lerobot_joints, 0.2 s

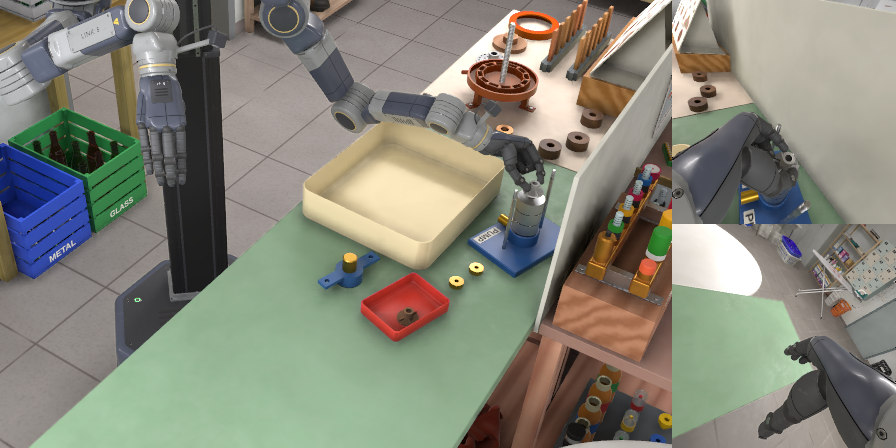R joints 17 99 -61 77 60 -100 52, 573 -55 394, 0 0 -100, 100 0 0, 96, tips 15 -12 123, 21 106 124, 4 106 125, -13 107 122, -28 104 102. L joints 77 36 -44 85 -13 -66 107, 445 681 166, 68 35 -64, 46 -89 0, 14, tips 15 -25 123, 16 -66 124, 6 -43 73, -10 -40 65, -21 -39 59. Torso joints 594. Base. Camera 1816 -83 1268, -75 19 -64, 21 98 5
{"right_j1.pos": 17.0, "right_j2.pos": 99.5, "right_j3.pos": -61.1, "right_j4.pos": 77.4, "right_j5.pos": 60.5, "right_j6.pos": -99.8, "right_j7.pos": 52.0, "right_grip.pos": 100, "right_thumb_x.pos": 15.0, "right_thumb_y.pos": -12.0, "right_thumb_z.pos": 123.1, "right_index_x.pos": 21.1, "right_index_y.pos": 105.6, "right_index_z.pos": 124.2, "right_middle_x.pos": 4.0, "right_middle_y.pos": 106.3, "right_middle_z.pos": 125.3, "right_ring_x.pos": -12.5, "right_ring_y.pos": 106.7, "right_ring_z.pos": 121.6, "right_little_x.pos": -28.1, "right_little_y.pos": 104.4, "right_little_z.pos": 102.2, "left_j1.pos": 77.0, "left_j2.pos": 36.5, "left_j3.pos": -43.8, "left_j4.pos": 85.4, "left_j5.pos": -13.2, "left_j6.pos": -66.4, "left_j7.pos": 107.1, "left_grip.pos": 15, "left_thumb_x.pos": 15.2, "left_thumb_y.pos": -25.4, "left_thumb_z.pos": 123.4, "left_index_x.pos": 15.7, "left_index_y.pos": -65.9, "left_index_z.pos": 124.1, "left_middle_x.pos": 6.4, "left_middle_y.pos": -43.1, "left_middle_z.pos": 73.2, "left_ring_x.pos": -9.9, "left_ring_y.pos": -40.3, "left_ring_z.pos": 64.9, "left_little_x.pos": -21.4, "left_little_y.pos": -39.0, "left_little_z.pos": 58.7, "t1.pos": 593.6, "forward.pos": 0.0, "left.pos": 0.0, "turn_left.pos": 0.0}

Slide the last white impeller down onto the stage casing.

{"right_j1.pos": 17.0, "right_j2.pos": 99.5, "right_j3.pos": -61.1, "right_j4.pos": 77.4, "right_j5.pos": 60.5, "right_j6.pos": -99.8, "right_j7.pos": 52.0, "right_grip.pos": 100, "right_thumb_x.pos": 14.9, "right_thumb_y.pos": -12.0, "right_thumb_z.pos": 123.1, "right_index_x.pos": 21.1, "right_index_y.pos": 105.6, "right_index_z.pos": 124.2, "right_middle_x.pos": 3.9, "right_middle_y.pos": 106.3, "right_middle_z.pos": 125.3, "right_ring_x.pos": -12.6, "right_ring_y.pos": 106.7, "right_ring_z.pos": 121.6, "right_little_x.pos": -28.2, "right_little_y.pos": 104.3, "right_little_z.pos": 102.2, "left_j1.pos": 77.1, "left_j2.pos": 36.4, "left_j3.pos": -43.8, "left_j4.pos": 85.4, "left_j5.pos": -13.3, "left_j6.pos": -66.4, "left_j7.pos": 107.0, "left_grip.pos": 21, "left_thumb_x.pos": 15.1, "left_thumb_y.pos": -21.7, "left_thumb_z.pos": 124.2, "left_index_x.pos": 15.5, "left_index_y.pos": -72.3, "left_index_z.pos": 125.1, "left_middle_x.pos": 6.4, "left_middle_y.pos": -43.1, "left_middle_z.pos": 74.2, "left_ring_x.pos": -9.9, "left_ring_y.pos": -41.0, "left_ring_z.pos": 66.0, "left_little_x.pos": -21.1, "left_little_y.pos": -39.7, "left_little_z.pos": 59.4, "t1.pos": 593.6, "forward.pos": 0.1, "left.pos": 0.1, "turn_left.pos": 0.0}
